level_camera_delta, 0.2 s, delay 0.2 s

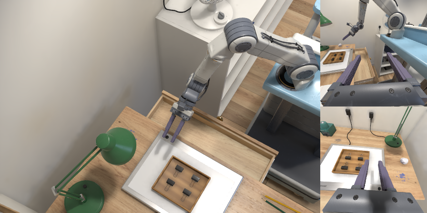R -30 1329 533, -46 58 -67, -83 -2 55, 28. L 553 1217 395, -65 18 74, 73 -13 67, 80. Camera 1630, -4 89 45, 100 5 0

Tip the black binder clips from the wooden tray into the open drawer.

R485588435502499497500 L500500500
